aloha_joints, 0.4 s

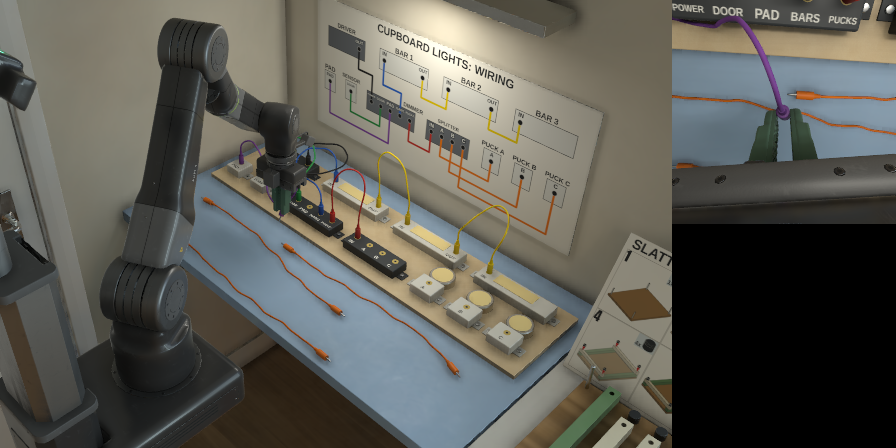R joints -27 46 84 1 53 19, 543 173 105, -5 -1 -100, 12 -99 1, 12. Torso joints 503. Camera -469 -954 1233, 57 54 -61, 69 -72 1
[-0.467, 0.802, 1.463, 0.010, 0.924, 0.336, 0.11, 0.503]

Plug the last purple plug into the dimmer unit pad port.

[-0.601, 0.769, 1.647, -0.474, 0.551, 1.198, 0.00, 0.503]
